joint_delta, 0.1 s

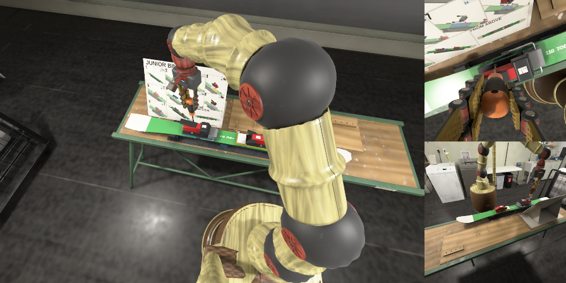R joints -36 14 24 81 1 61 58, 522 361 247, -1 1 -100, -38 -92 0, 31. Torso joints 254. Base. Camera 39 204 867, 46 6 -89, 14 -99 0

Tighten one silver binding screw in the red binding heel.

R501496502506501492798491 B500500500
